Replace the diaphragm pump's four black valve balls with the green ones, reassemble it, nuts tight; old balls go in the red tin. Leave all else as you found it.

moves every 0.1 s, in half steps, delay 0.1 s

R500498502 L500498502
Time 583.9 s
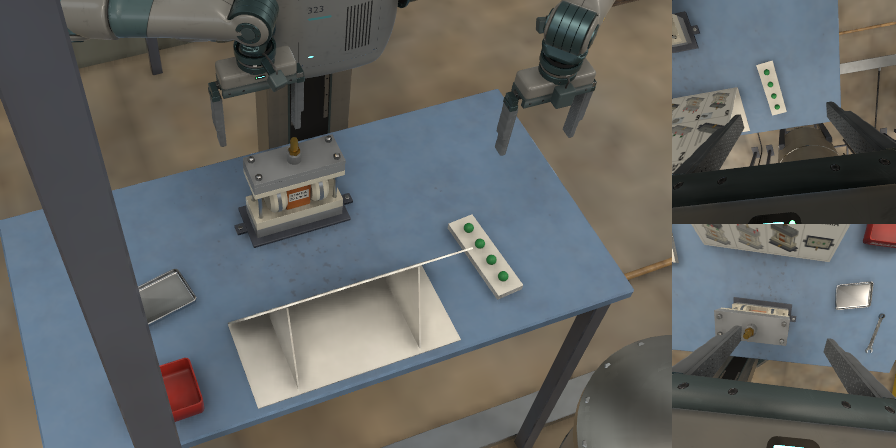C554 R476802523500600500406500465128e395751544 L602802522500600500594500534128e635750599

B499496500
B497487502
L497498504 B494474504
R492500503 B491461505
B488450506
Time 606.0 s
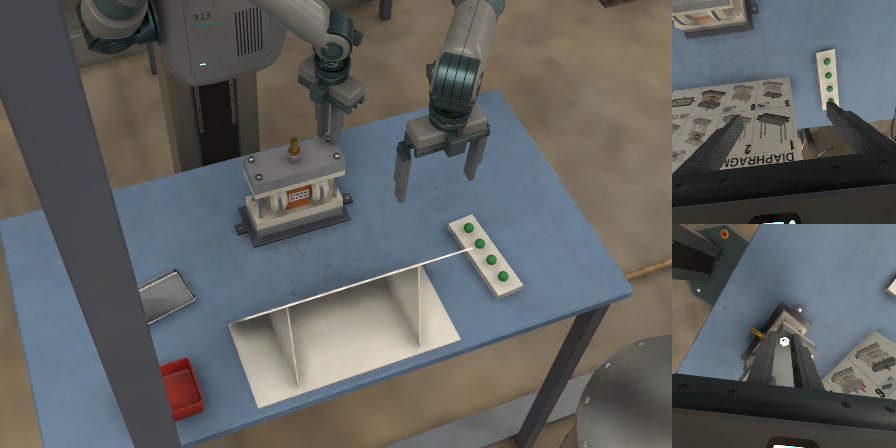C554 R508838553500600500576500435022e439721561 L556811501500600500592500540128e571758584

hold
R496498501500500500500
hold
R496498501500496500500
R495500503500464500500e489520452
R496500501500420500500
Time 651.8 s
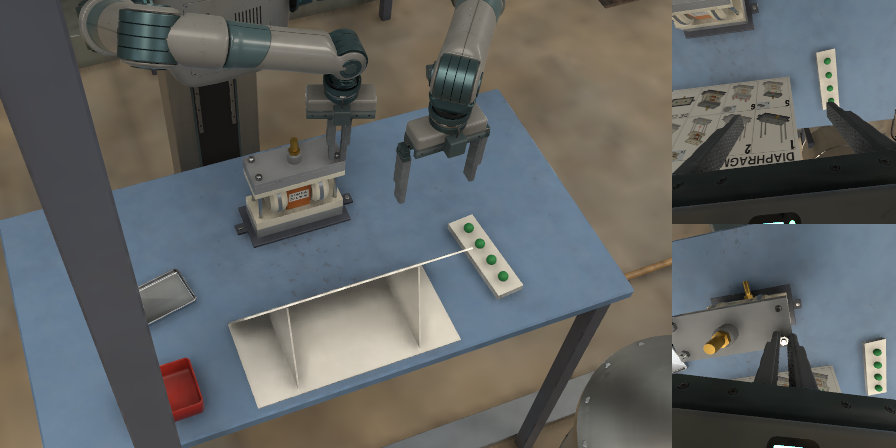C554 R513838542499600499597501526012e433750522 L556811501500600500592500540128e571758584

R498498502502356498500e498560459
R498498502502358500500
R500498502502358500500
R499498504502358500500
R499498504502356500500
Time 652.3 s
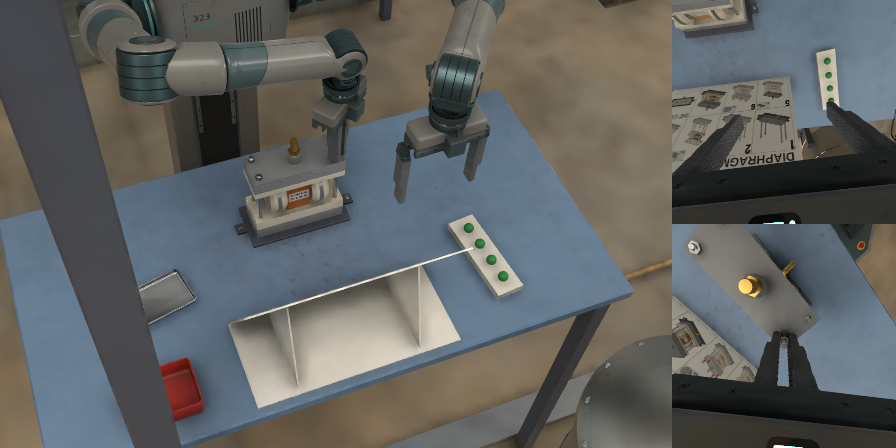C554 R513838542500600499530501595012e433761515 L556811501500600500592500540128e571758584

R499498504502356500500e505552477
R499498504502356500500
R499498504502358500500
R499500504502358500500
R499500506502358500500e507546483
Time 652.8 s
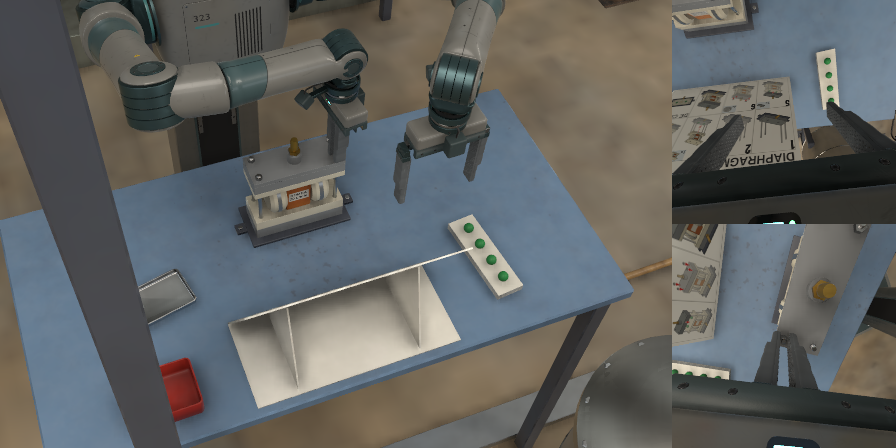C554 R513838541500600499443501582012e434769512 L556811501500600500592500540128e571758584

R499500506502356500500
R499500506502356500500
R499500506502356500500
R499500506502356500500
R497500506502356502500
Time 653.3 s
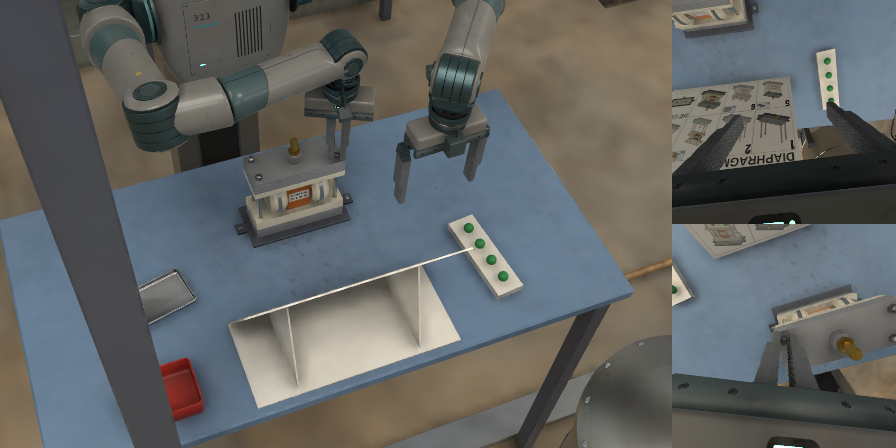C554 R513838541500600499400500496012e435777509 L556811501500600500592500540128e571758584

R497500506502356502500e507536493
R497500506502356502500
R497500506502356502500
R497500506502378500500
R497500506502420500500
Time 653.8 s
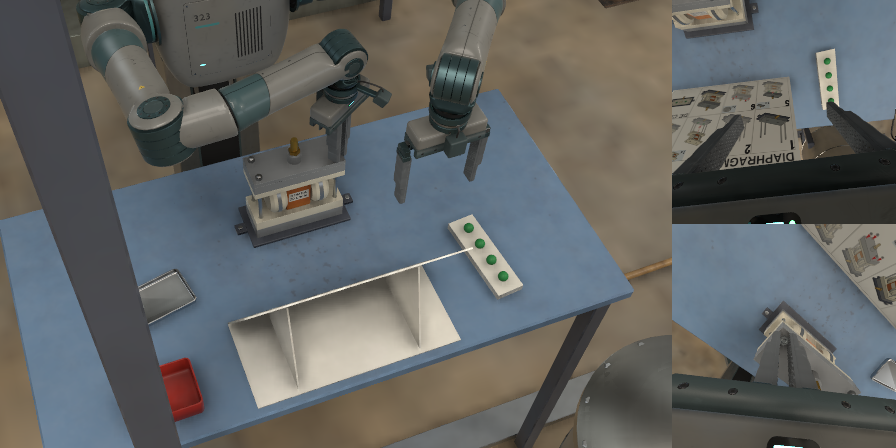C554 R513838541500600500450500413012e436784508 L556811501500600500592500540128e571758584

hold
R497500506500486500500
hold
hold
R497500506502500500510
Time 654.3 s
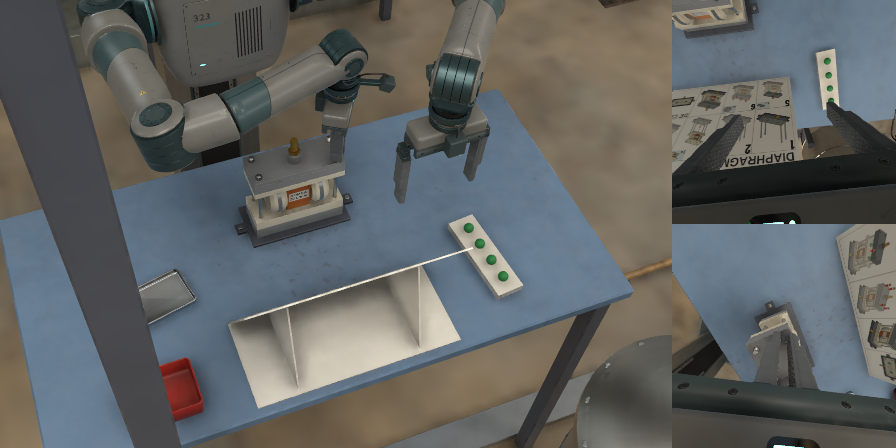C554 R513838541500600500483500401012e437786507 L556811501500600500592500540128e571758584

hold
hold
hold
R496498499500506500500
R496498499500542500500
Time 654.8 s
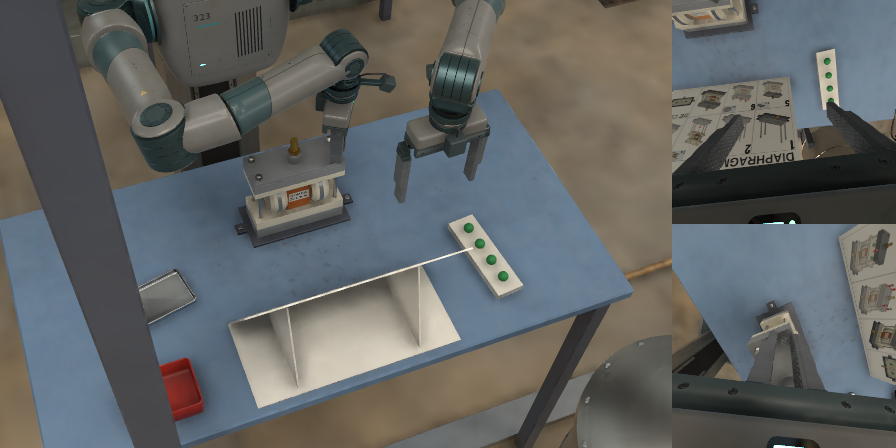C554 R513838542500600500484500401022e437787507 L556811501500600500592500540128e571758584

R496498501498584500500
R498498502498620500500e493470505
R498498502498636500500
R498498500500642500500
R496498501500644500500
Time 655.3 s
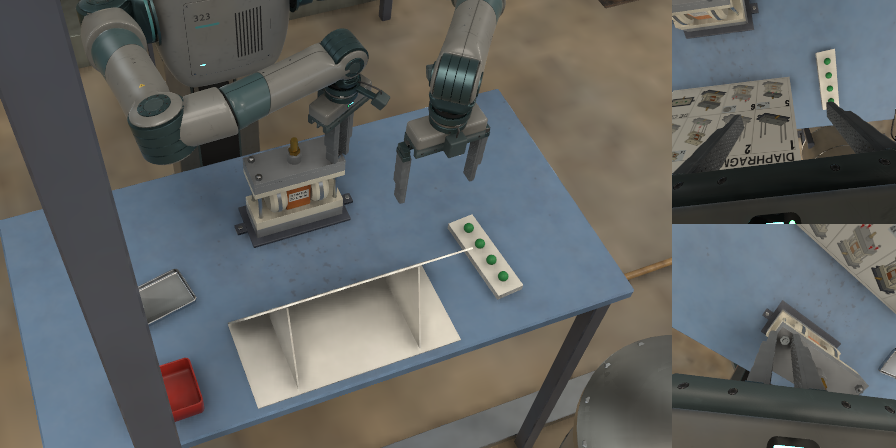C554 R513838542500600500427500432022e436783508 L556811501500600500592500540128e571758584

R496498501500644498500
R496498501500644500500
R498496502500642498500e493464509
R498498502500642500500
R498496502498642500500
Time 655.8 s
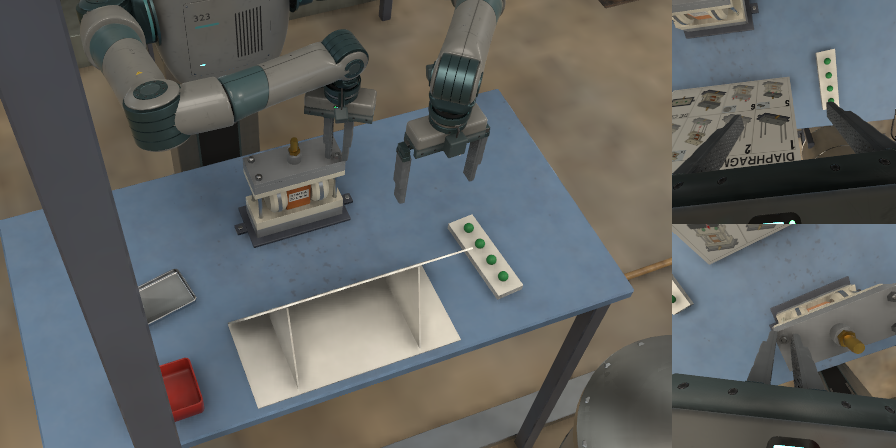C554 R513838542500600500403500525022e435776509 L556811501500600500592500539128e571758584

R498498502498644500500
R498498502498644498500
R498498502500644498500e492458515
R496498501500642498500
R496496499500642500500
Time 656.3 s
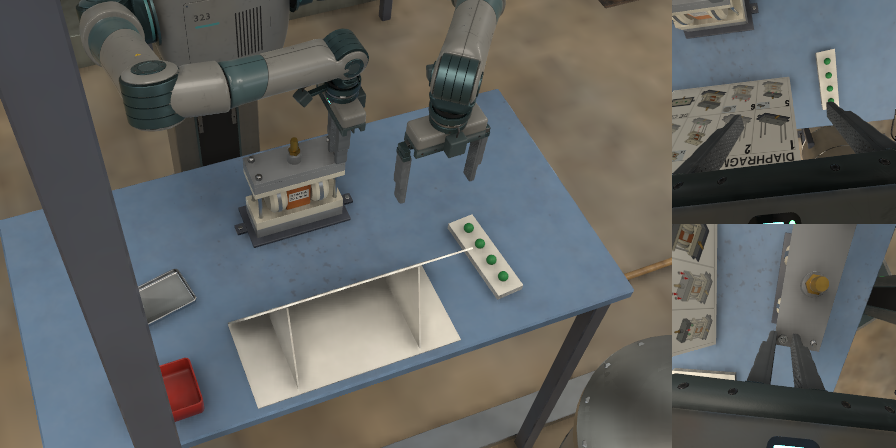C554 R513838542500600500470500595022e434768512 L556811501500600500592500540128e571758584

R496498501500642500500
R498498502498644500500
R498498502498644500500
R498498502498644500500e499448532
R498496500498644498500
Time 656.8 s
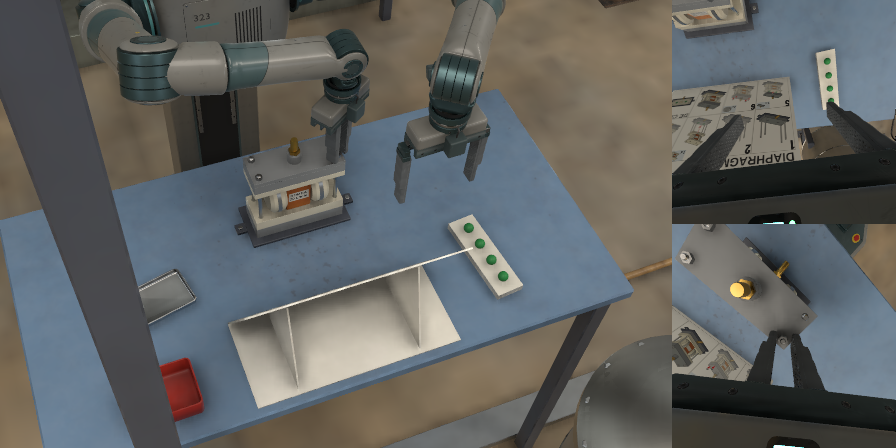C554 R513838542499600500572500570022e433756518 L556811501500600500592500540128e571758584

R498496500498642498500
R496496499500642498500
R496498501500642500500
R498498502500644500500
R498498502500638500500
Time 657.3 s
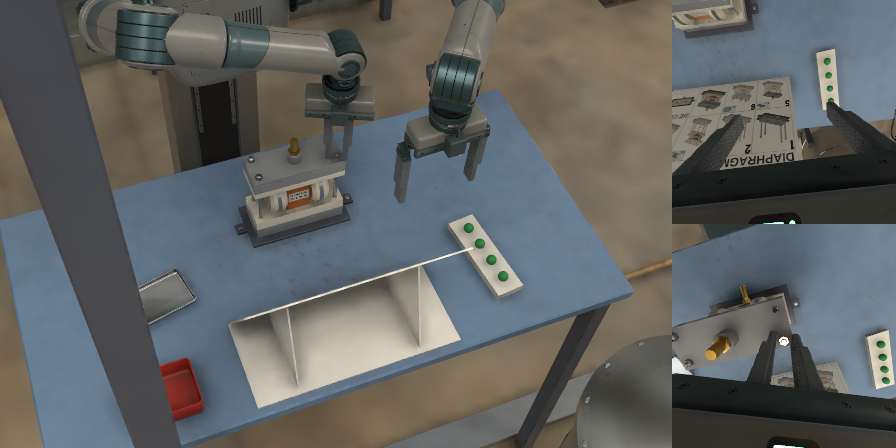C554 R513838542500600500599500487022e433747525 L556811501500600500592500540128e571758584

R498496500500604500500
hold
hold
R496500499500506500484
hold
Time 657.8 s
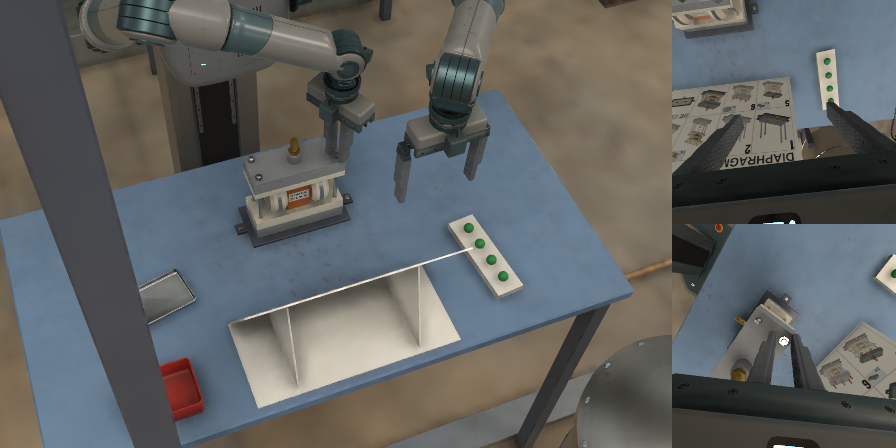C554 R513838542500600501577501436022e434740532 L556811501500600500592500540128e571758584

hold
R498498502
R498498502500494500500
R498498502500458500500
R497498504500416500500e497532467
R497498504500380500500
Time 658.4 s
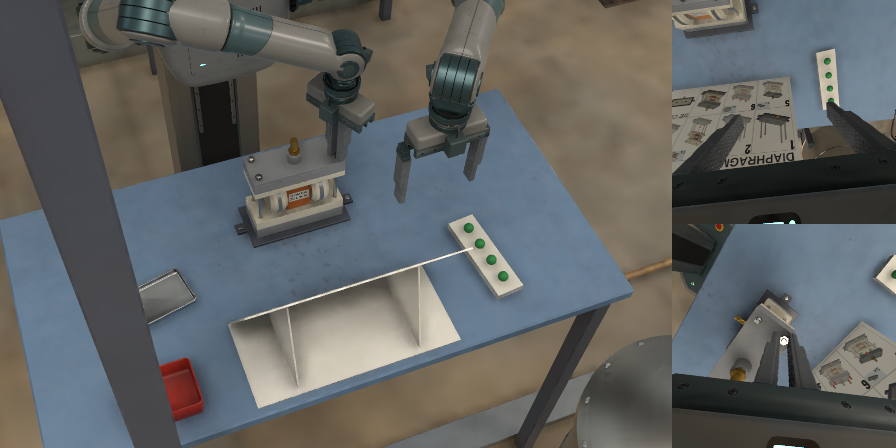C554 R513838542500600500580501440012e434740531 L556811501500600500592500540128e571758584

R497498504500364498500
R497498504502358500500
R498498502502358500500
R497498504502358500500
R497500504502358500500e500562460
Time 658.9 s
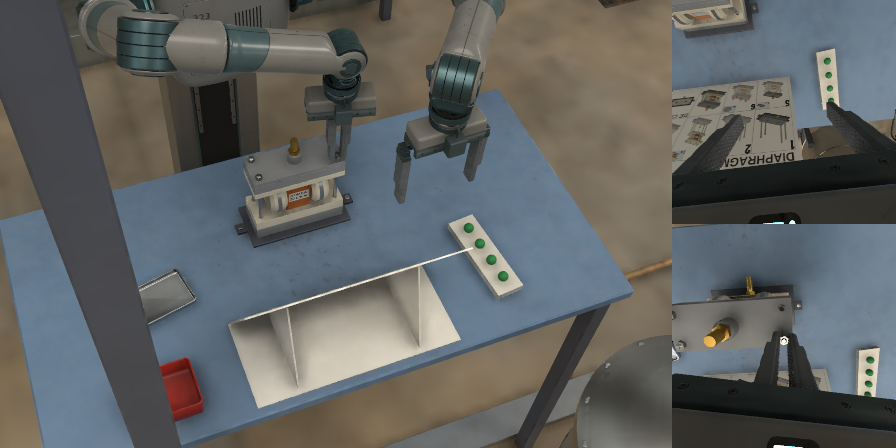C554 R513838542499600499597501526012e433750522 L556811501500600500592500540128e571758584

R497500504502356500500
R497500504502356500500
R497500504502356500500
R499500504502358500500e504554472
R499500504502358500500
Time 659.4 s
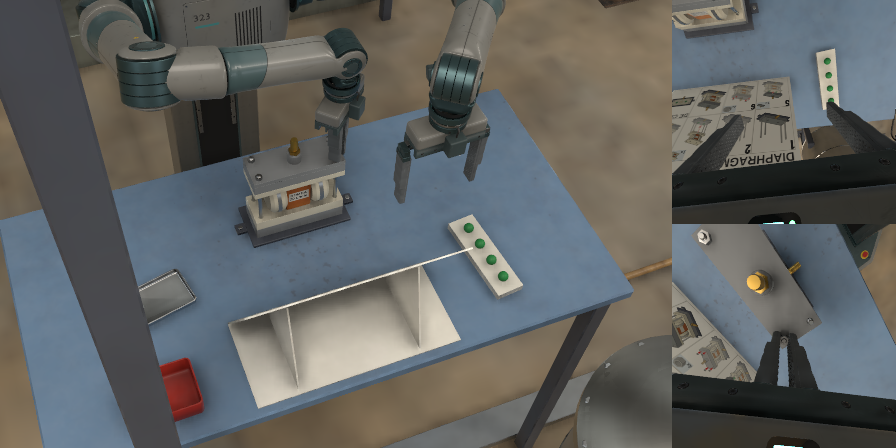C554 R513838542500600499530501596012e433761515 L556811501500600500592500540128e571758584

R499500504502358500500
R499500504502356500500
R499500504502356500500
R499500504502356500500e508546485
R499500504502356500500
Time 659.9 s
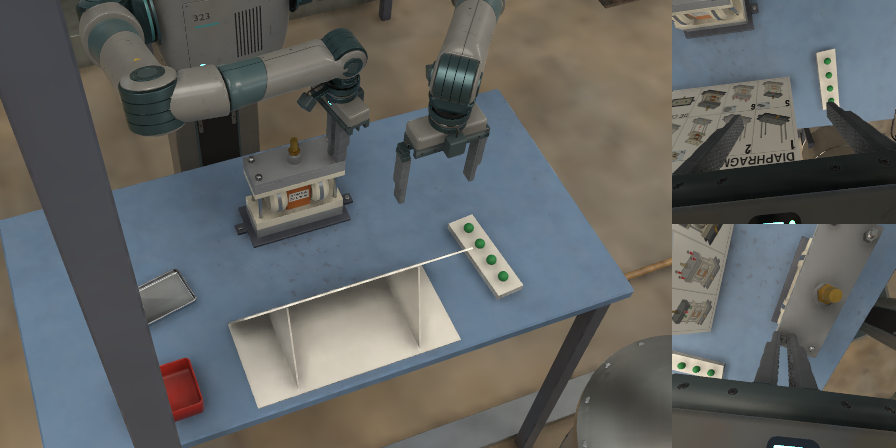C554 R513838541500600499435501576012e434770511 L556811501500600500592500539128e571758584

R497500506502358502500
R497500506502358500500
R497500506502358500500
R497500506502356500500
R497500506502356500500e511538493
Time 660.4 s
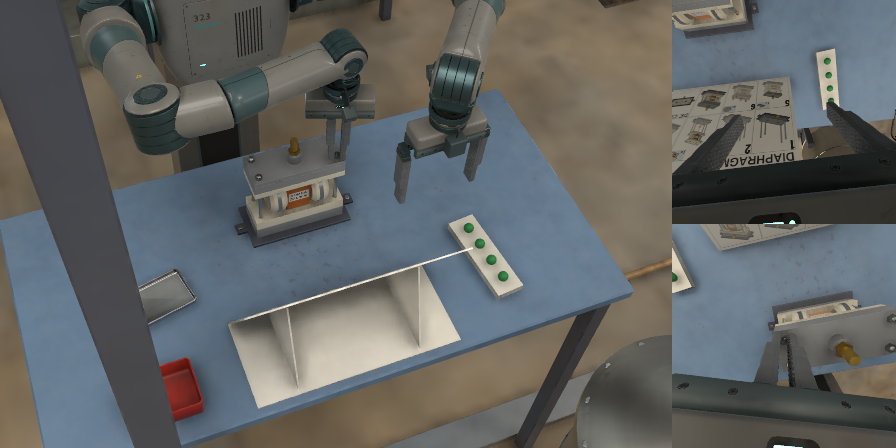C554 R513838541500600500401500487012e435778509 L556811501500600500592500540128e571758584

R497500506500356502500
R497500506500356500500
R497500506500362500500
R497500506502396500500
hold
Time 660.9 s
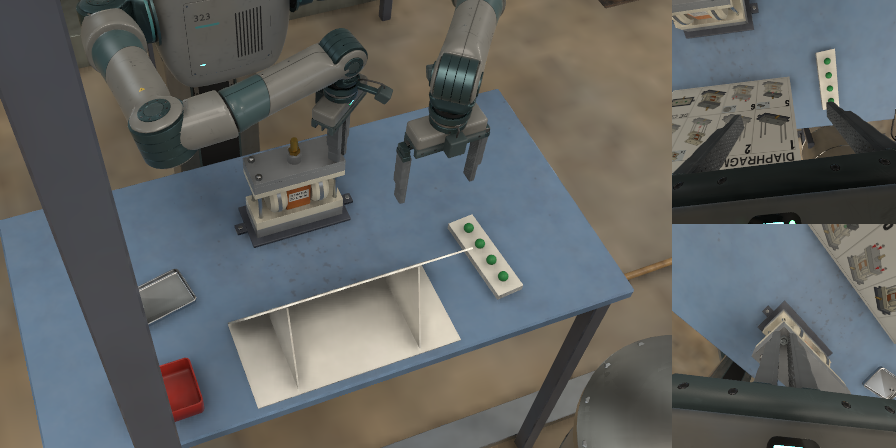C554 R513838541501600500458500409012e437785507 L556811501500600500592500540128e571758584

hold
hold
R497500506500498502500
hold
hold
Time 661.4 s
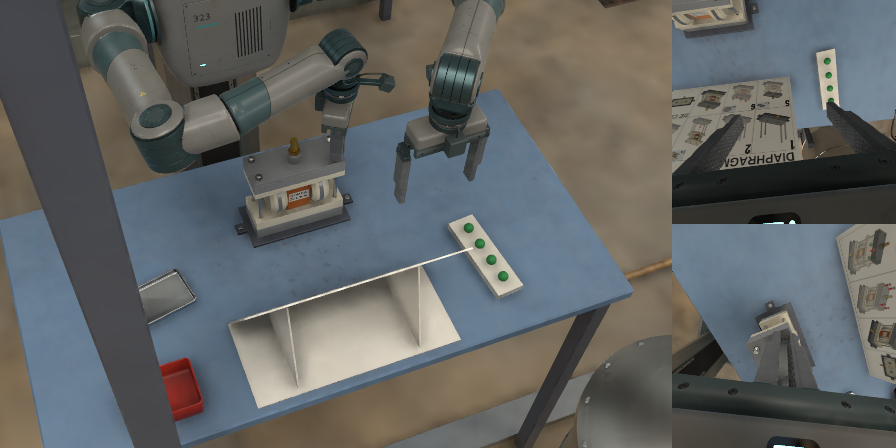C554 R513838541500600500483500401012e437787507 L556811501500600500592500540128e571758584

R497500506500500500510
hold
R497500504
hold
R498498500502522500500e492474503
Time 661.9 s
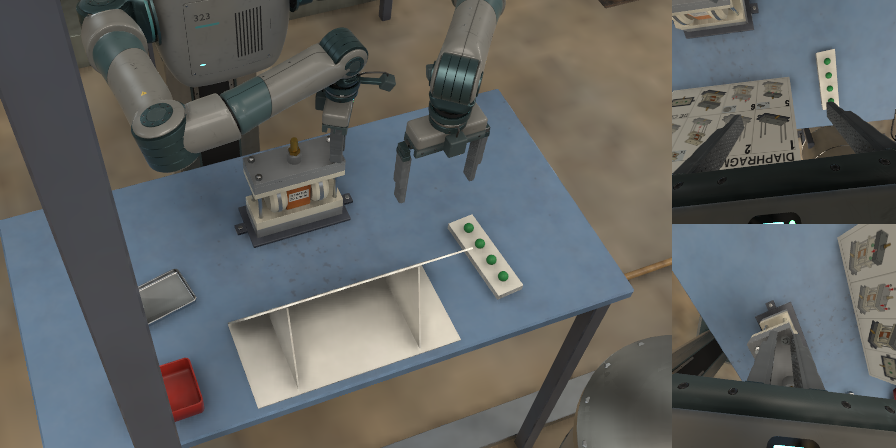C554 R513838542500600499484500401022e437787507 L556811501500600500592500540128e571758584

R496498501500564500500e487454506
R496496501500604500500
R496498501500630500500e487454508
R498498502500640498500
R498498500500642498500
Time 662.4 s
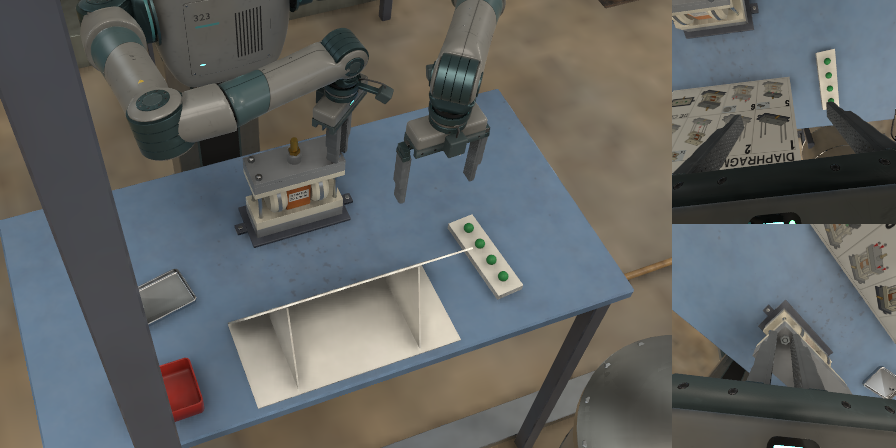C554 R513838542500600500434500425022e435778509 L556811501500600500592500540128e571758584

R498498502498644500500
R498496502500644500500
R498498502500642500500
R498496502500640498500
R496498501500638500500
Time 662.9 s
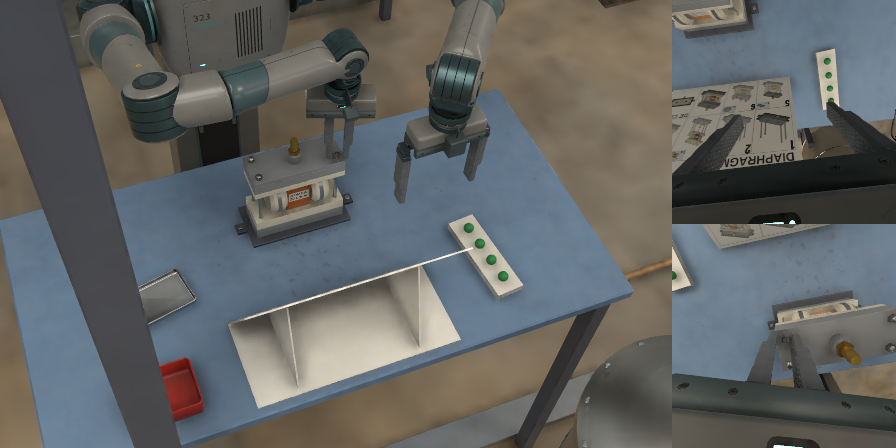C554 R513838542500600500400500506022e434772511 L556811501500600500592500540128e571758584

R496498501498640500500
R496498501498642500500
R498498500498642500500
R498498502500642498500
R498498500500642498500
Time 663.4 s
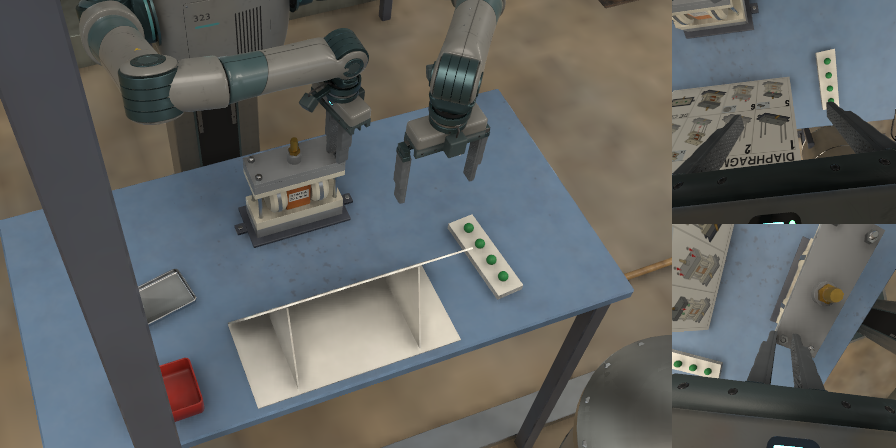C554 R513838542499600500450500586022e433764514 L556811501500600500592500540128e571758584

R498498502500644498500
R498498502498644500500e500450528
R498496502498644500500
R496496501498642500500
R496498501500642500500
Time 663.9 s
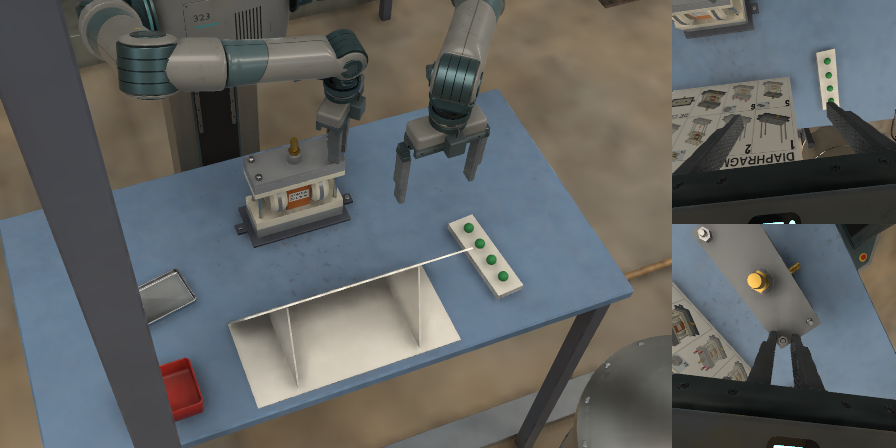C554 R513838542500600500546500589022e433754519 L556811501500600500592500539128e571758584

R496498499500642500500e504450541
R498498500500644500500
R498496500498644500500
R498496502498644500500
R498496502498642500500
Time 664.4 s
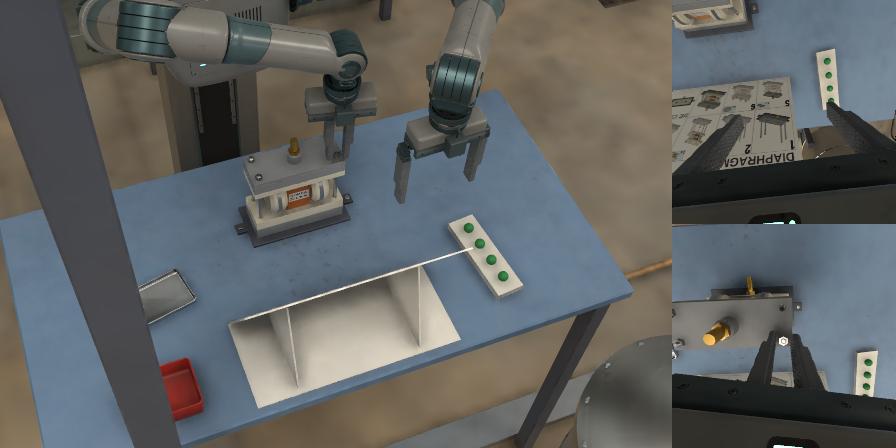C554 R513838542499600501600501508022e433743528 L556811501500600500592500540128e571758584

R498498502498626498500
R498498500498584498500
hold
R496498499500514500500
R496498499500504500485
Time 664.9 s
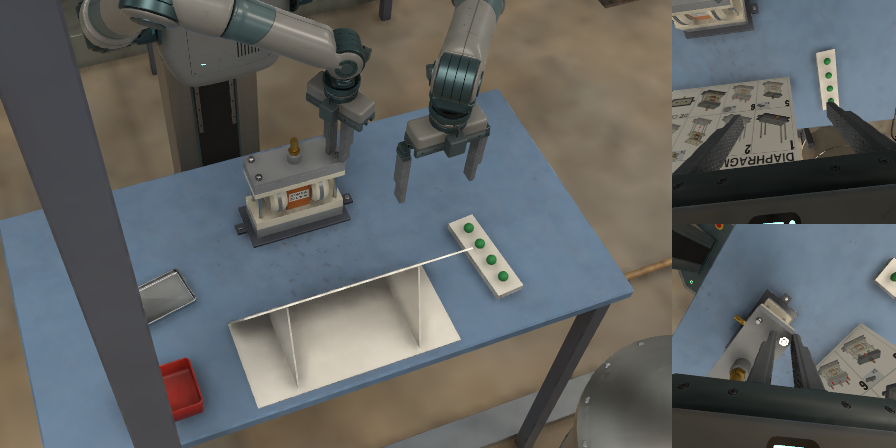C554 R513838542500600500578500437022e435735538 L556811501500600500592500540128e571758584

hold
hold
R498498502
R498498502500482500500
R498498502500440500500
R498498502500396500500
